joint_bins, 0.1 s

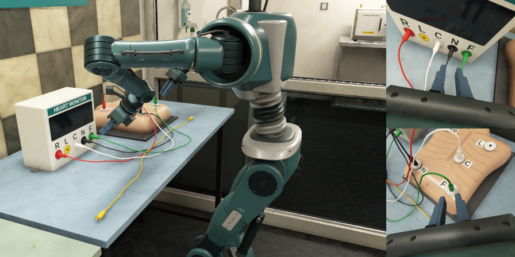R joints 65 75 -81 111 89 -40 -18, 475 -267 133, 43 47 -77, 75 -66 2, 20. L joints 93 33 -124 117 29 -73 -64, 499 151 99, 70 12 -70, 16 -99 0, 20. Torso joints 424. Base. Camera -223 1132 538, 35 -87 -35, -93 -37 1

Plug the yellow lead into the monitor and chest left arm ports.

135 125 128 133 120 103 131 45 125 134 129 135 131 112 142 47 128 128 128 128
